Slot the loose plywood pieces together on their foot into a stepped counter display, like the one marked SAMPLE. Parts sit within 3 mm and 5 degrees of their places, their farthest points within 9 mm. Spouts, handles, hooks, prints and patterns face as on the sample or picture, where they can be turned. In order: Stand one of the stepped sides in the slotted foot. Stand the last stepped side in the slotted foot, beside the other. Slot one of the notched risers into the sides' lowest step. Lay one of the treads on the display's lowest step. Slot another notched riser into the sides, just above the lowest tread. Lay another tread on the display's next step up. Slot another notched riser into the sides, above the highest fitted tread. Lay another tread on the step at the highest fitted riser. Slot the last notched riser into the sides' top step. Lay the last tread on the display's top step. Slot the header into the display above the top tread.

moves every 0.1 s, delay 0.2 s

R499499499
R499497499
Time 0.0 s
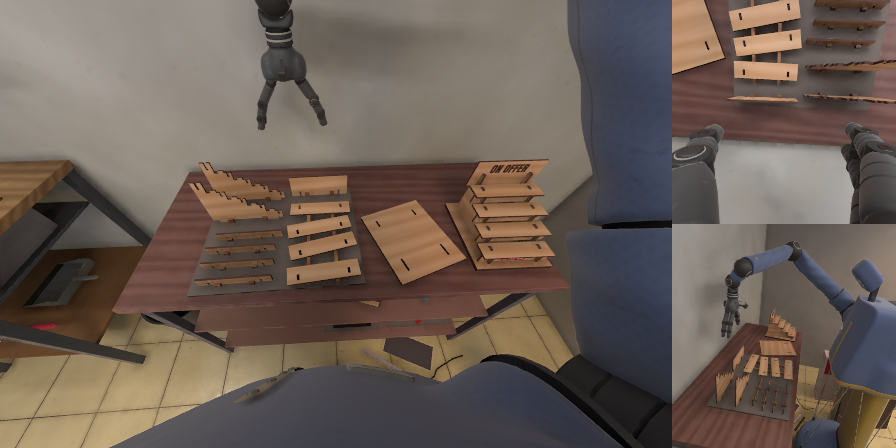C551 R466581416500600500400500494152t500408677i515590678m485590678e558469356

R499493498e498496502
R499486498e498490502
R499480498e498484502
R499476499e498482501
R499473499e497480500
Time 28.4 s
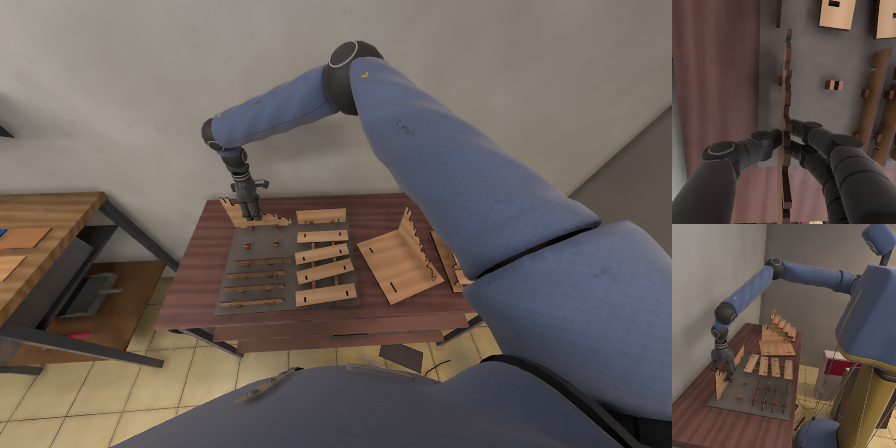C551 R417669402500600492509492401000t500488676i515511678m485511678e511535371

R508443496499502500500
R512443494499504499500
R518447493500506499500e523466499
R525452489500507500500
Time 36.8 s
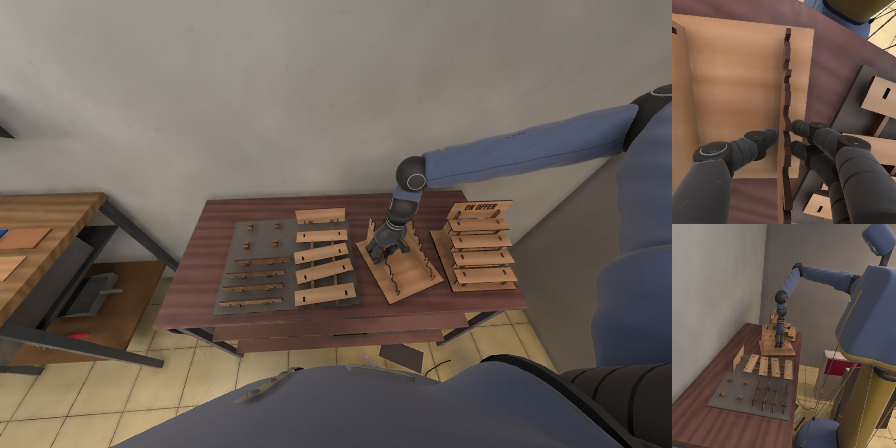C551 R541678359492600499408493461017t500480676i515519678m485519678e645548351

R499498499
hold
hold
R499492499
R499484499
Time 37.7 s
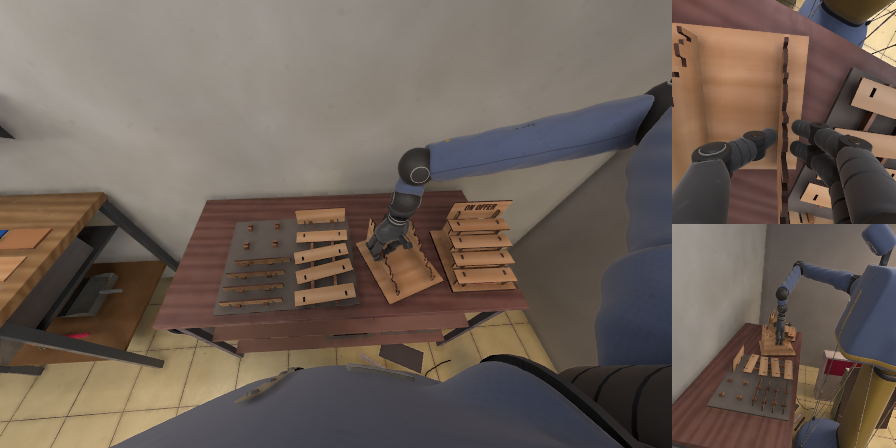C551 R541669359492600499408493461017t500479676i515519678m485519678e646544350

R460474487500488499500e467484523
R450488483499484499500e455492531
R446499482499482499500e447499534
R446506481500482499500e443505533
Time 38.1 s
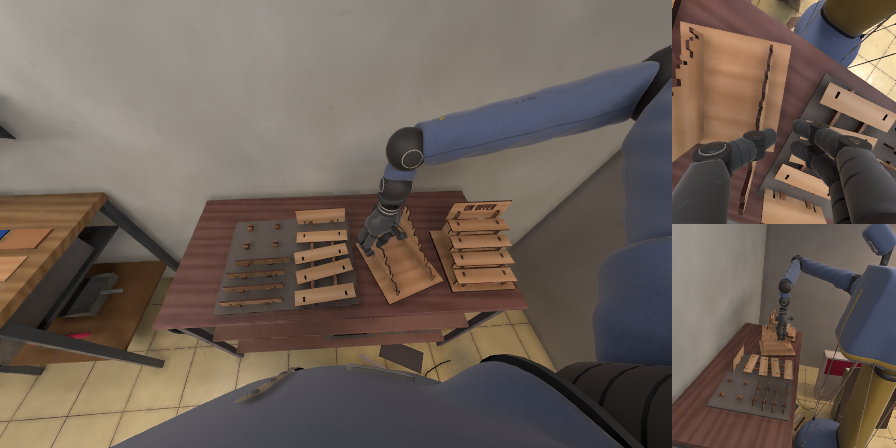C551 R526656354493600498416493446017t500479676i515519678m485519678e632533359

R447510480500483500500e442511529
R447512480500483500500e440513526
R448514481500483500500e440513523
R448514481500483500500e440512520
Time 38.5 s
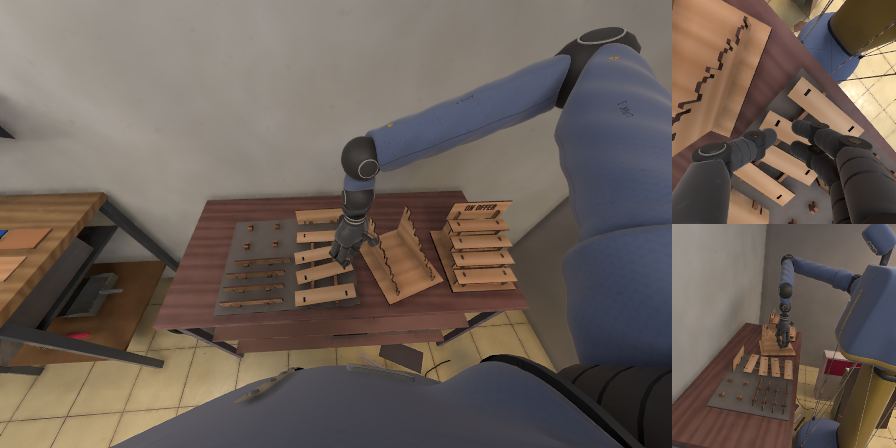C551 R507659347495600496431494428017t500479676i515519678m485519678e612534369

R447513481500483500500
R447515480500483500500
R447514481501483500500
R448514481501483500500e438512506
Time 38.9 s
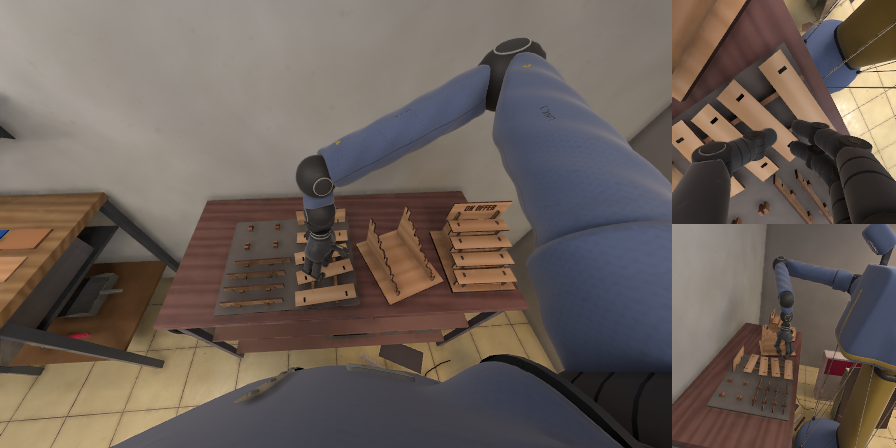C551 R482667338498600495454494411017t500479676i515519678m485519678e577541380

R448513481500483500500e437510502
R448514481500483500500e439512499
R448513481501483500500
R448514481501483501500
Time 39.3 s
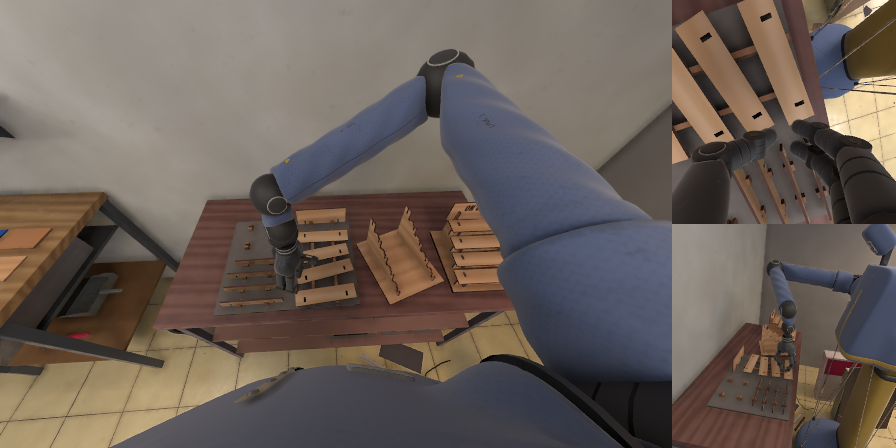C551 R464672331499600495474495403017t500479676i515519678m485519678e555544381

R451512482501484501500
R457512484500486500500
R469508488500490500500e465506492
R480504493501494501500e480501496
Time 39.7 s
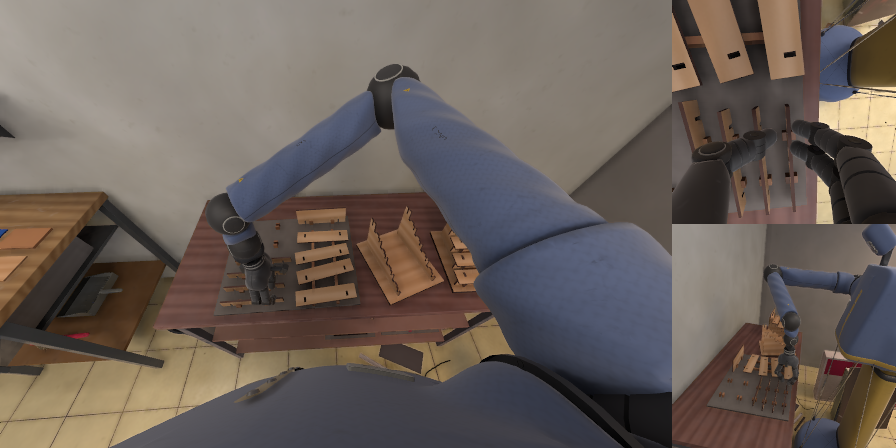C551 R443678323501600495498495400017t500479676i515519678m485519678e530549378

R491501497501497501500
hold
hold
hold
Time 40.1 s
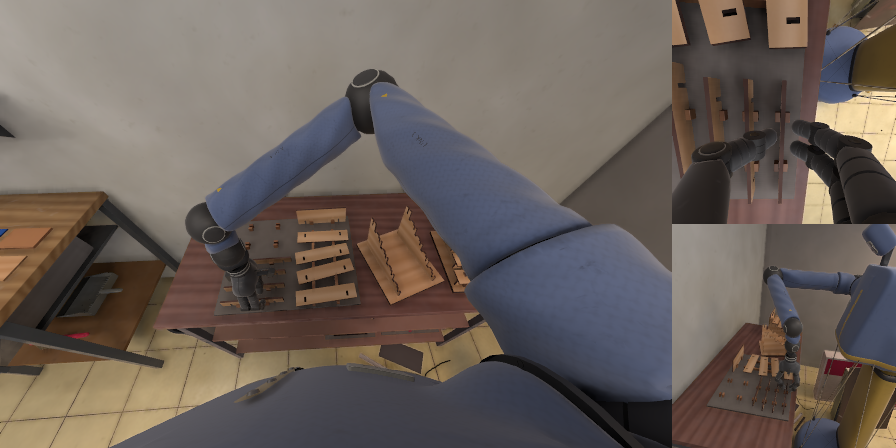C551 R436680321501600496507496400017t500479676i515519678m485519678e519551375

hold
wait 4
R501500499
hold
hold
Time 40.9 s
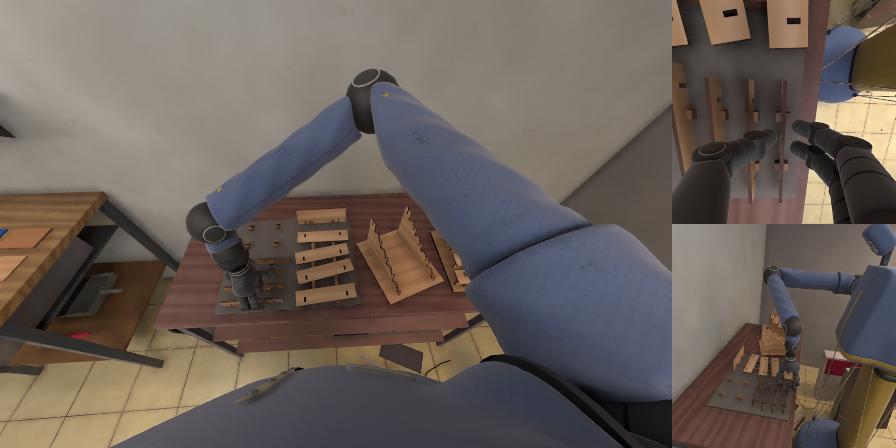C551 R436680321501600496507496400017t500479676i515519678m485519678e519551375

hold
R499502499500499500500
R499506499
R499511499500499500500
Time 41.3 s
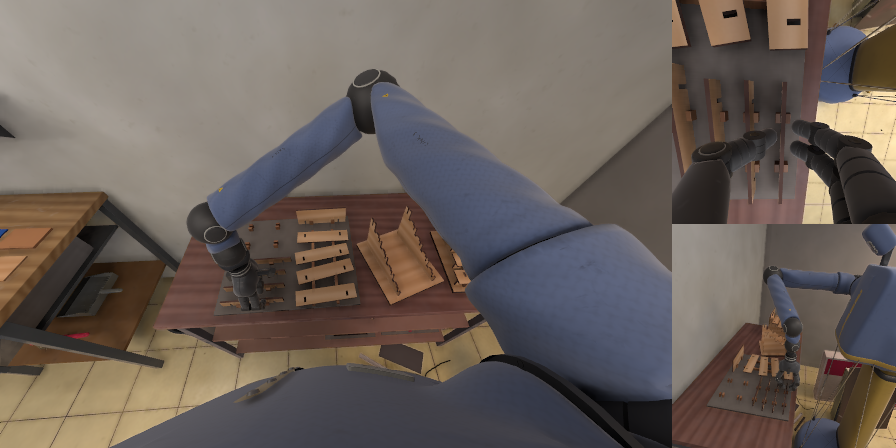C551 R436680321501600496507496400017t500479676i515519678m485519678e519551376

R498514499500499500500
R499513499
R500509499
hold
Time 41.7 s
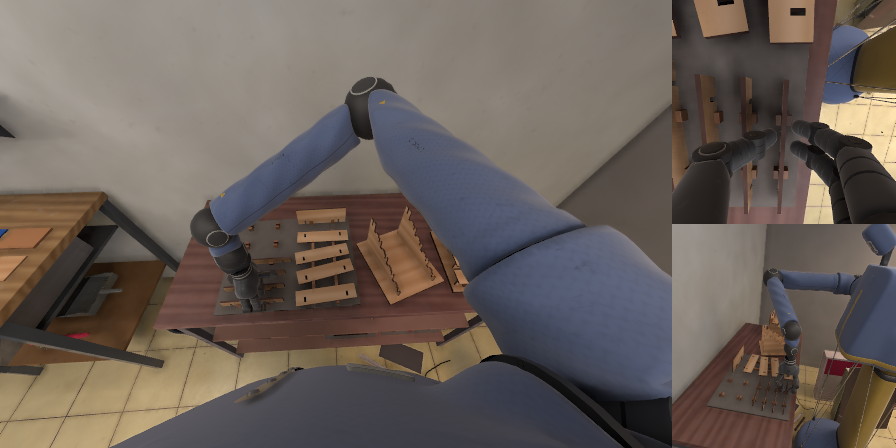C551 R436685321501600496508495400017t500479676i515519678m485519678e519554375

hold
R499499499
hold
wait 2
R500500499t500504500i500496500m500495500
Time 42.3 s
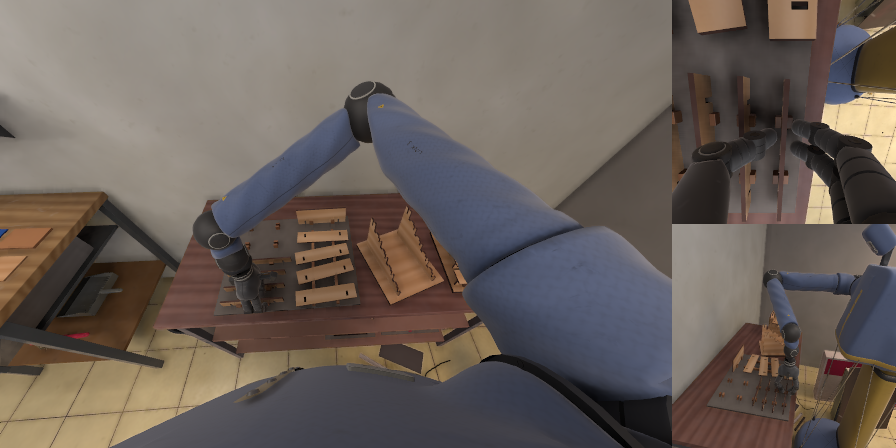C551 R436687321501600496508496400017t500479676i515519678m485519678e518556375

hold
R500501499i500496500m500495500
Rt500504500i500495500m500495500
Rm500495500
Rt500504501i500495500m500495500
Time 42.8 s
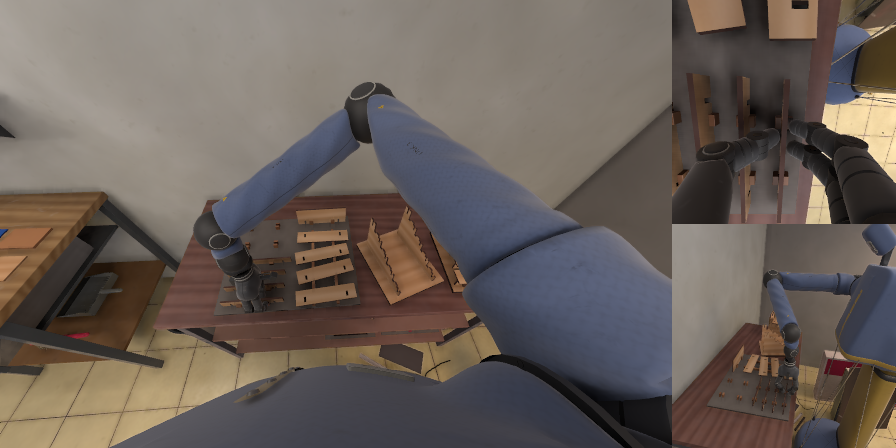C551 R436688321501600496508496400008t500484676i515515678m485514678e519556375

Rt500499501i500499500m500499500
Rt500508497i500493497m500493497
Rt500517491i500486493m500486493
R499498500t500523488i500481491m500481491
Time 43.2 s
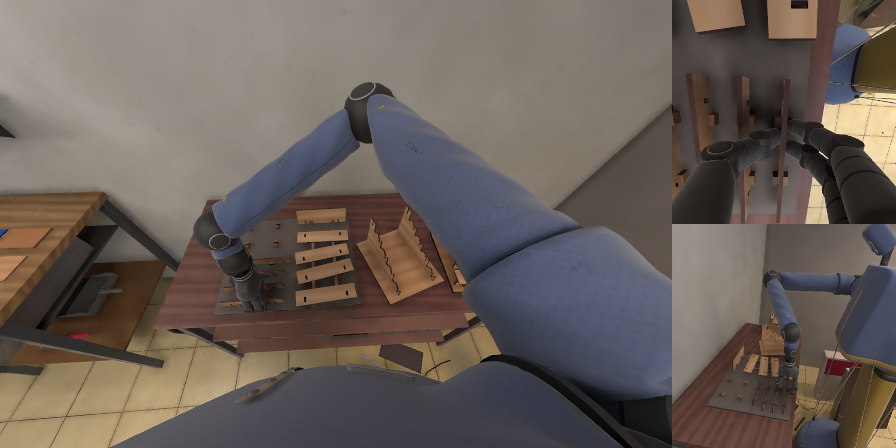C551 R436688321501600496508496400004t500486677i515513679m485511678e519556375

R499492500i500481491
R501484500t500522488i500479490m500481491
R509473501500499500500i500482492m500480491
R520469502t500521489
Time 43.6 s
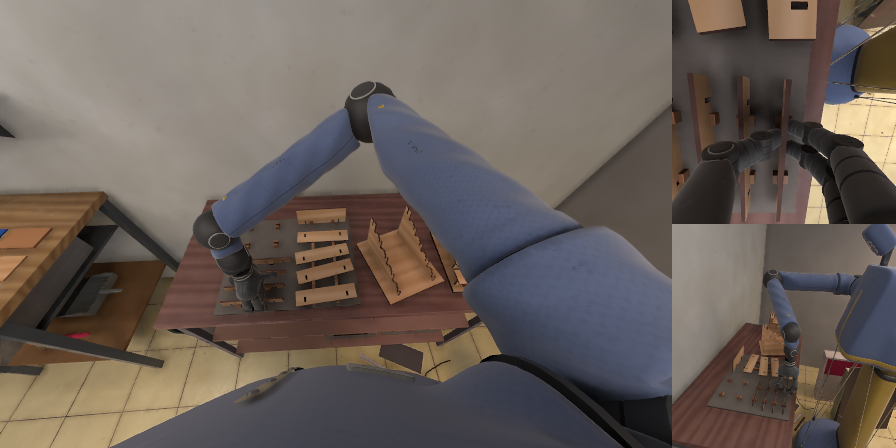C551 R436686321501600495508495400000t500488675i515511677m485511678e519556375

R534471503500498500500e534475508
R546477505500497500500e545477509
R553483506500496499500e551481509
R556489506500496499500e554486507
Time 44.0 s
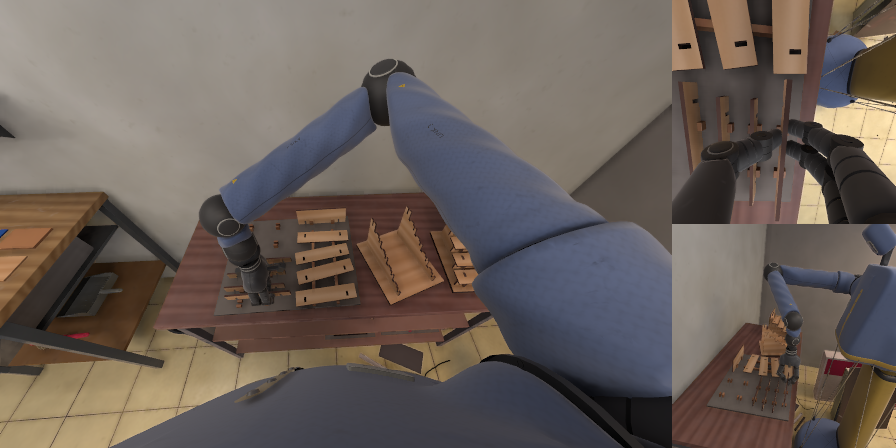C551 R446675322500600496511496401000t500488675i515511677m485510678e527547378

R555492506499497499500
R555494506499497499500
R554495506500496499500
R554496506500496499500e557493497
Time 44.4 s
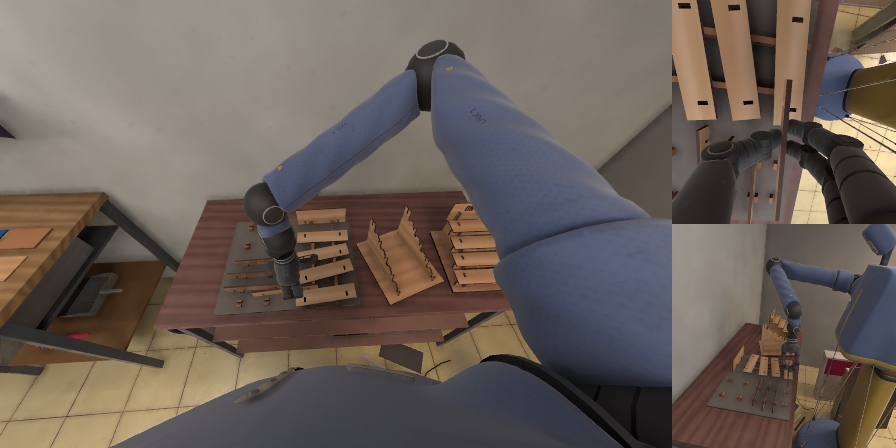C551 R470670326501600496516496401000t500488675i515511677m485510678e549540380

R555495506500497499500e559490494
R555494506500497499500e562491491
R555495506499496499500e565492488
R554496505499496499500e567493485
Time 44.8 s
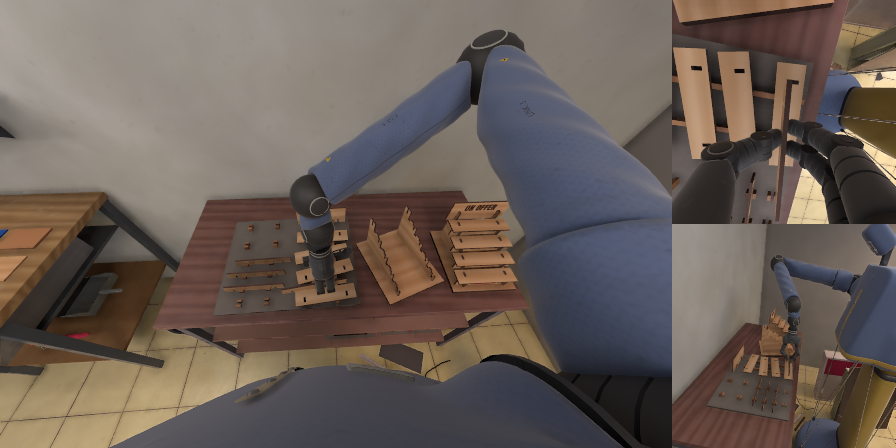C551 R496668330501600496522496402000t500488675i515511677m485510678e580536379

R554495506500497499500e566494481
R554495506500497499500e567493477
R554495506500496499500e567493473
R554495506500496499500e568494468
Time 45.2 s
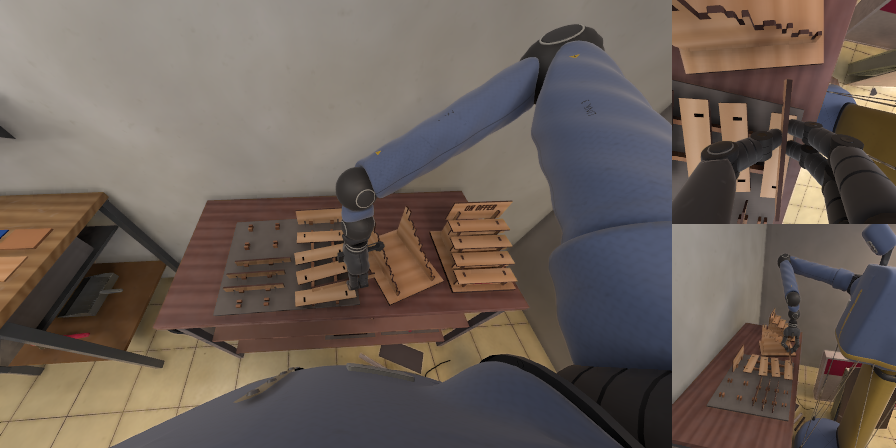C551 R516667332502600495526495404000t500488675i515511677m485510678e600534374

R555495506500497499500e567495463
R554494506500497499500e566495459
R554496506500496499500e563498456
R554498506500496499500e561501452
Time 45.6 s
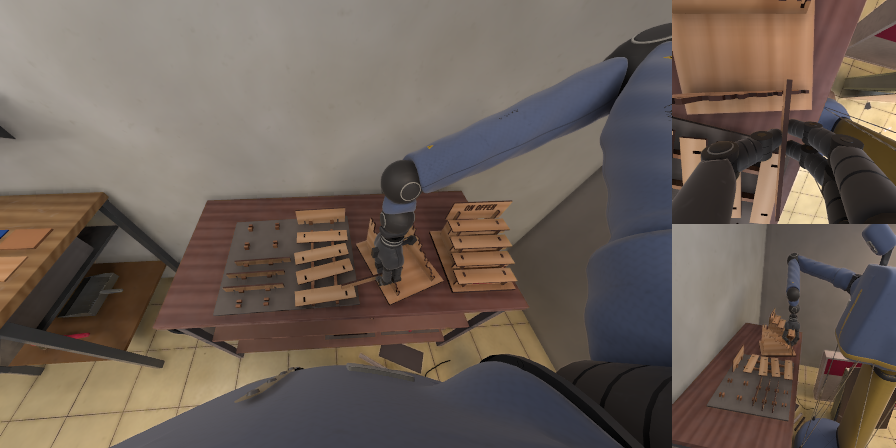C551 R540665336502600495531495405000t500488675i515511677m485510678e628531361

R554502506500497499500e558503450
R553506507500497499500e554507449
R546515506500497499500e548522453
R537522504500498499500e537534461
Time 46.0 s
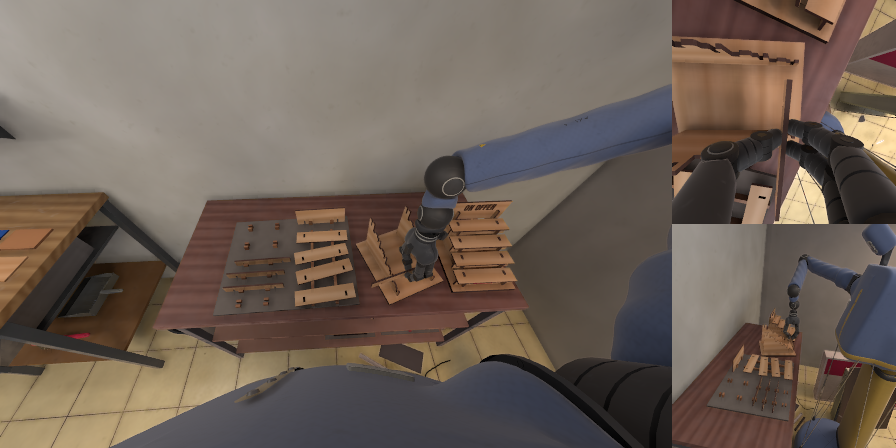C551 R563666339502600495536495407000t500488675i515511677m485510678e654531341

R523522502501499499500e522527476
R509518501501499499500e509513491
R500512499e502506499
R498506499e501506499
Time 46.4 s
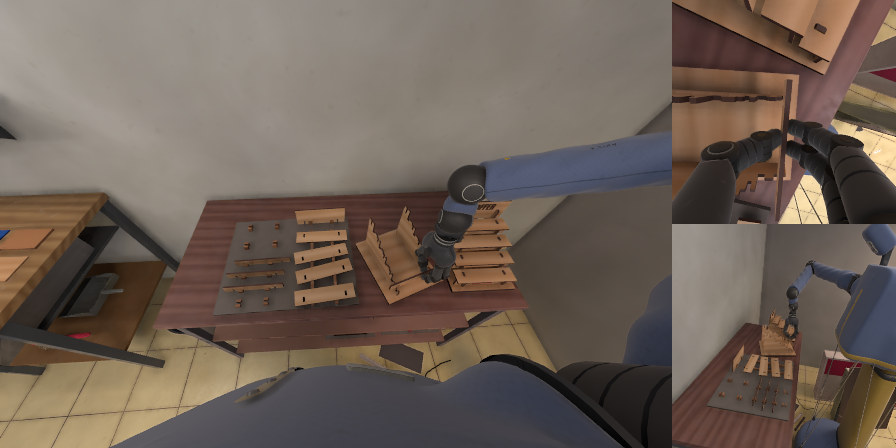C551 R577675342502600495539495408000t500488675i515511677m485510678e668541326

R499501499
hold
hold
hold
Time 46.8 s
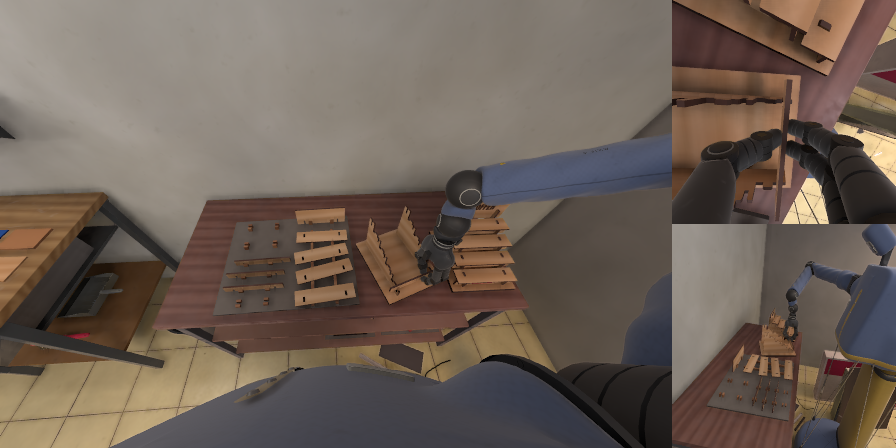C551 R577677341503600495539495408000t500488675i515511677m485510678e668542327

hold
hold
R498499499
R498498499
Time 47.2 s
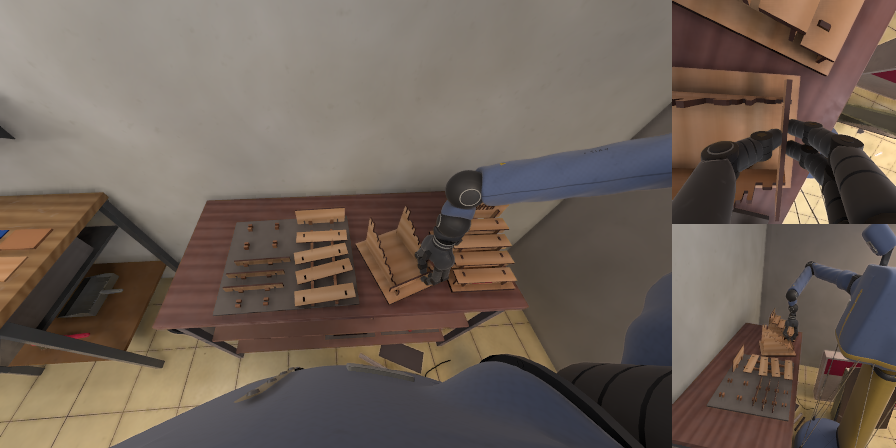C551 R577677341503600495539495408000t500488675i515511677m485510678e668542327

R498498499
hold
hold
hold
R499500500498499500500
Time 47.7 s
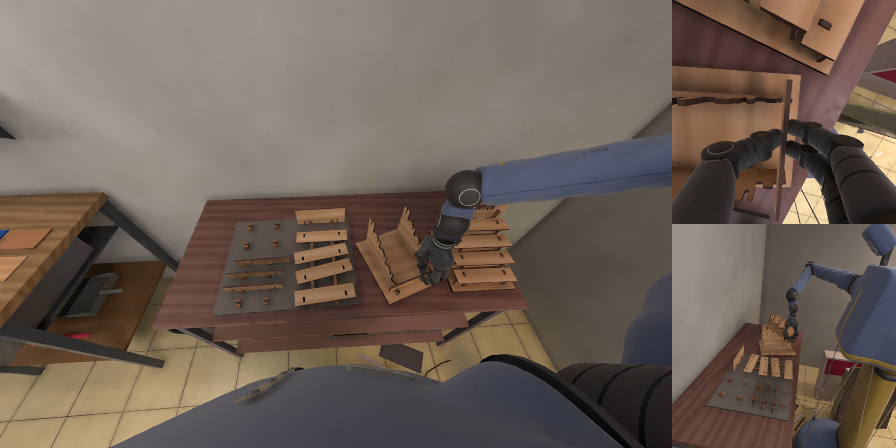C551 R577677341503600495539495408000t500488675i515511677m485510678e668542327

R500501500497499500500
R500501500497499500500
R500501499
R500503499
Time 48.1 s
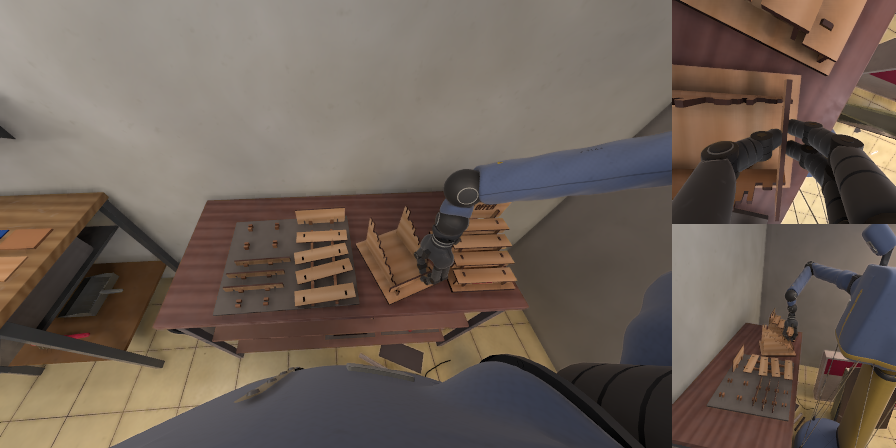C551 R577678342503600493540492409000t500488675i515511677m485510678e667542328

R499507499
R499509499
R499509500500500500500
R499506500
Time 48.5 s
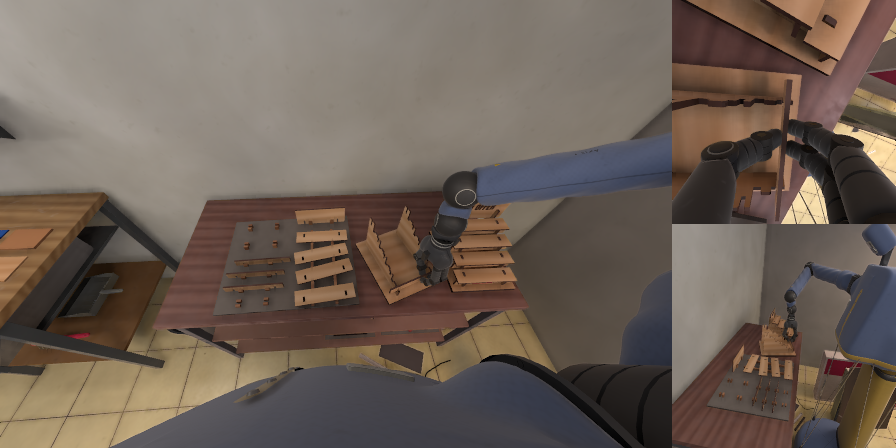C551 R577681342503600492541491409000t500488675i515511677m485510678e667544329

R499505499
R499505499e506514493
R499506499e508517492
R500506499
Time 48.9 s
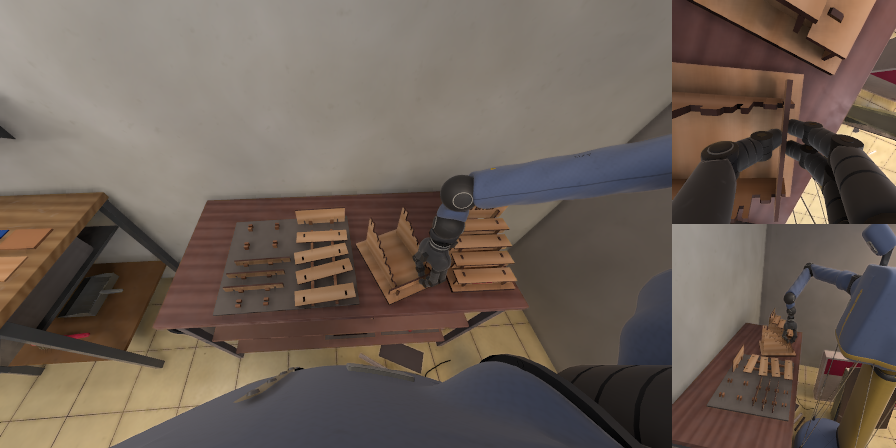C551 R577683342503600491541491409000t500488675i515511677m485510678e667547329

R499507500
R499508500
R499507499
hold
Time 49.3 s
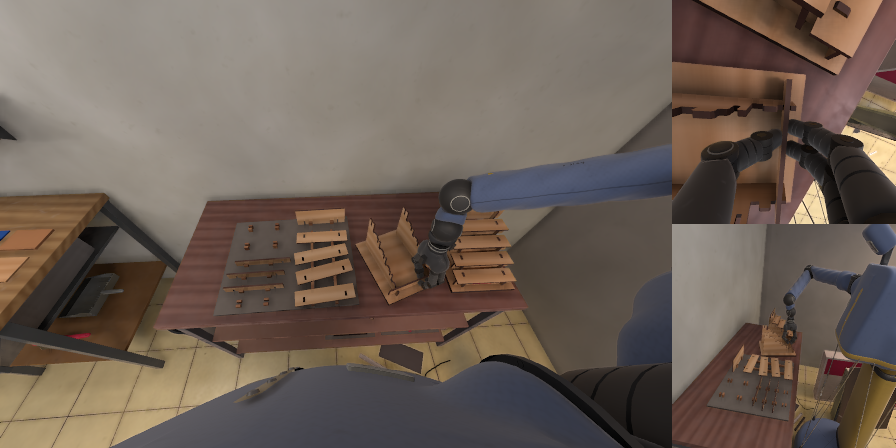C551 R577687342503600491541491409000t500488675i515511678m485510678e667551328

hold
hold
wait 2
Rt500511495i500491496m500489495
R499499499t500501500i500499500m500499500
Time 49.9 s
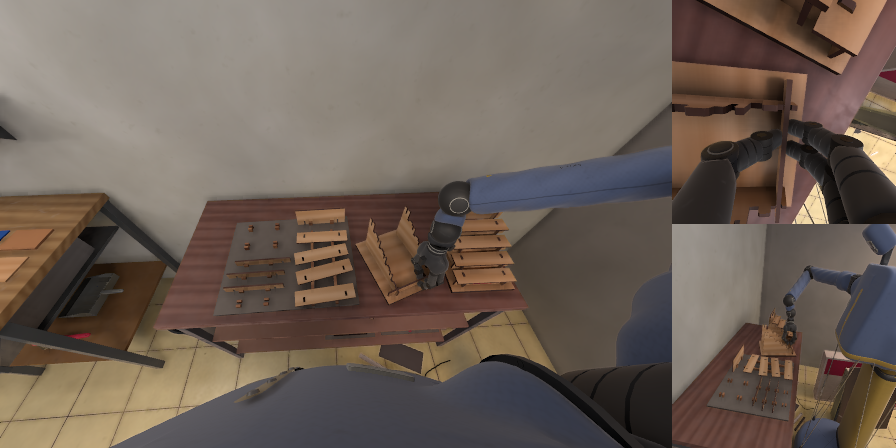C551 R577688342503600491541491409001t500487675i515512678m485511678e667552329

Rt500499500i500501500m500501500
Rt500497500i500503500m500503500
Rt500496500i500503500m500503500
Rt500494500i500506500m500507500
R499498498t500494501
Rt500497501
Rt500498501
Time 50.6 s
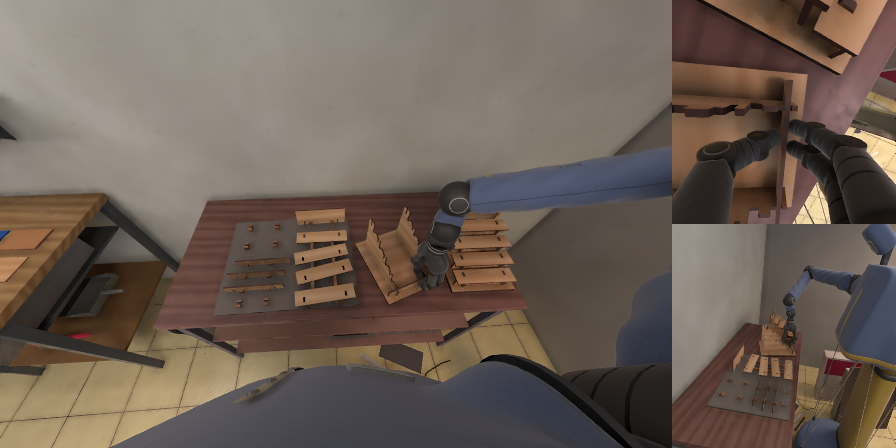C551 R577688342503600491541491409010t500483676i515516678m485515678e667552329

R499498499
hold
R499498499
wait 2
R499492499t500498500i500502500m500502500
R499484499t500489500i500511500m500510500
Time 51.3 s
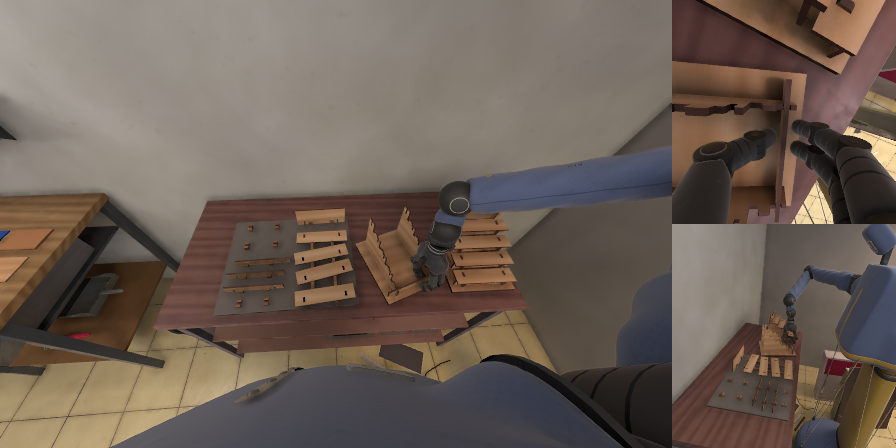C551 R577688342503600491541491409018t500479677i515519678m485519678e667552328

R497472499t500481500i500519500m500518500
R493461499t500479500i500522500m500521500
R482457496500501500500i500515500e496478504
R469459495500503500500e485478517
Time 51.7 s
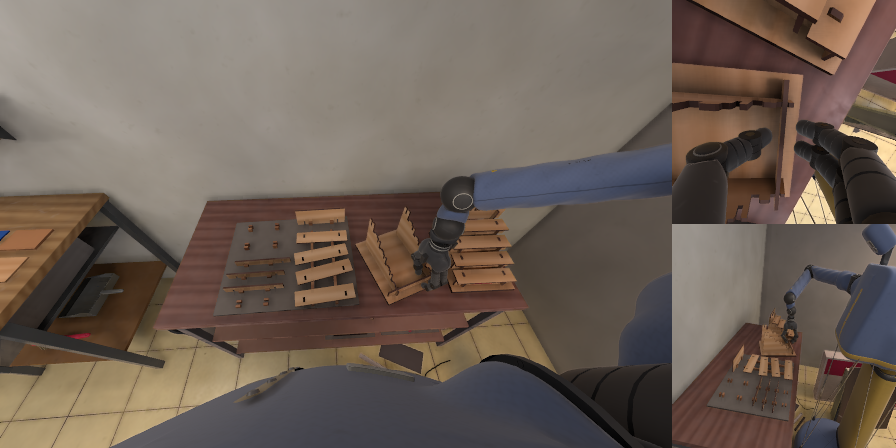C551 R577682341503600492541491409036t500469677i515528678m485528678e668549327

R457469493500504500500e473484530
R449480492501504500500e464490539
R445491491501504500500e457496544
R445498491500504500500e453501544
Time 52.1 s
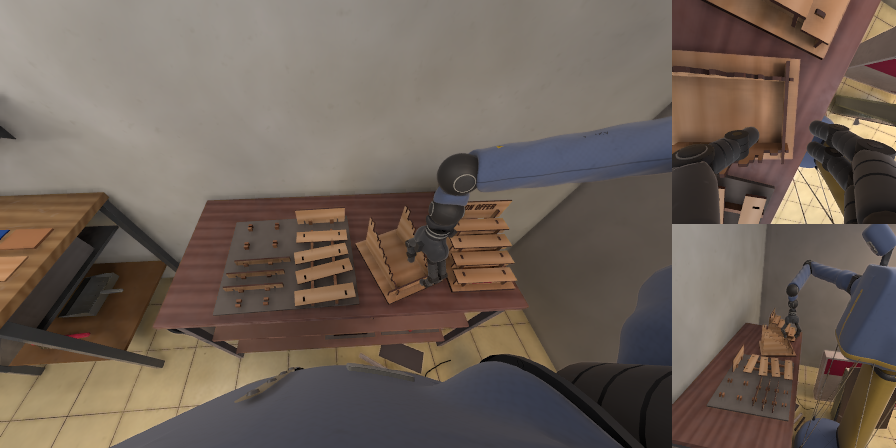C551 R566665340502600493537492408065t500456677i515543678m485543678e662540334

R444502490501505501500e449505542
R445504490501505501500e446507539
R445506490501505501500e445510536
R445506491501505501500e444512532
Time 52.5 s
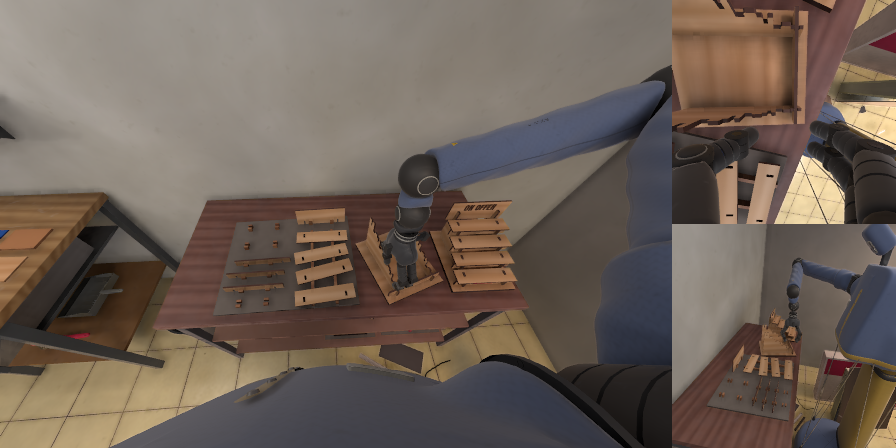C551 R543664336502600494531494405065t500455677i515543678m485543678e640539354

R446507491501504501500e442511529
R447509490501504500500
R447512491502504501500
R449517491502505501500
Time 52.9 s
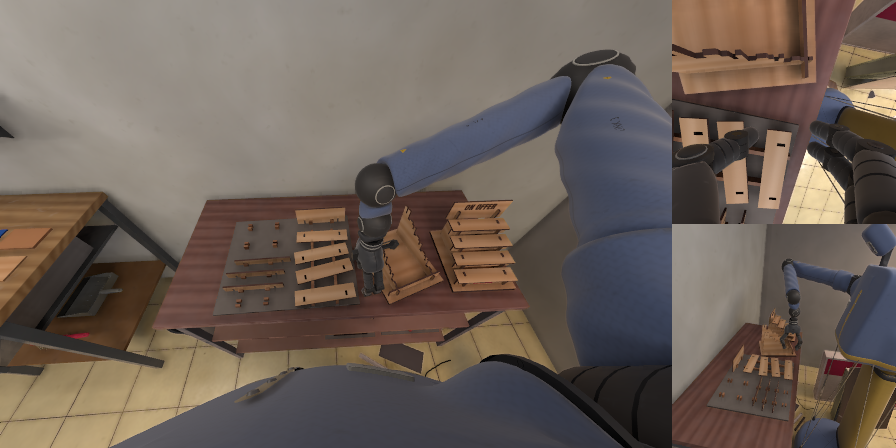C551 R518668331501600495524495403065t500455677i515543678m485543678e605544373

R456520493501504501500e452522513
R465524493501503500500
R479521495
R490514498
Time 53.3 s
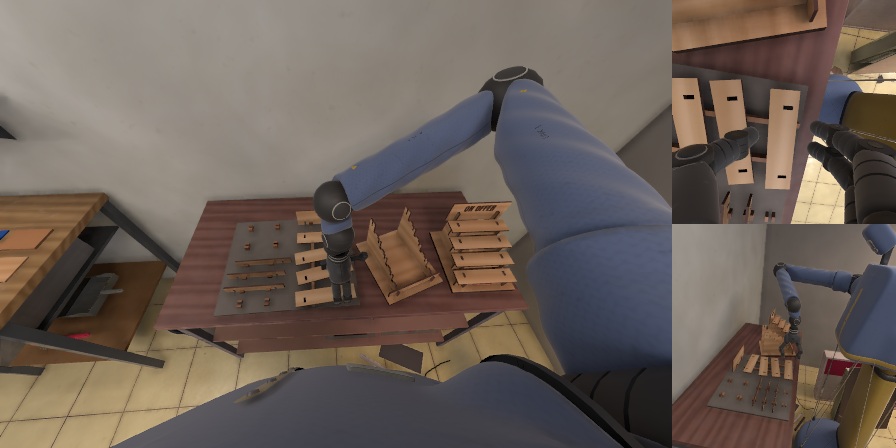C551 R500674329501600497518497402065t500455677i515543678m485543678e587550378

R497508498500500501500
hold
hold
R499499500
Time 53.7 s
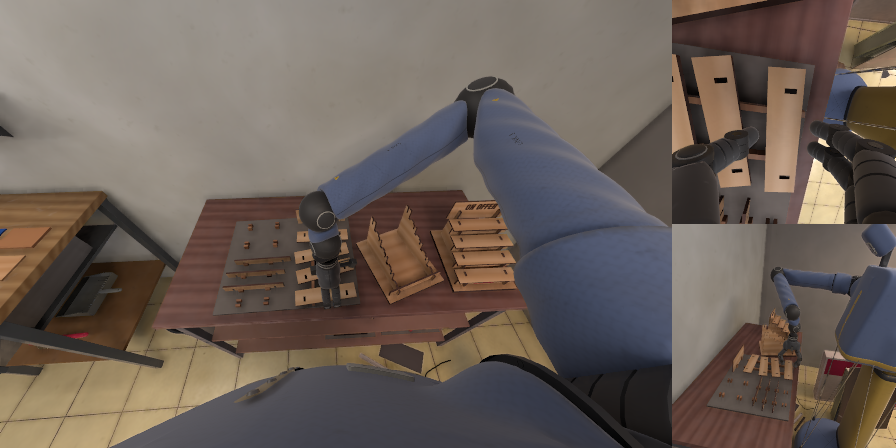C551 R494680327501600497517497401065t500455677i515543678m485543678e580555379

hold
hold
hold
hold
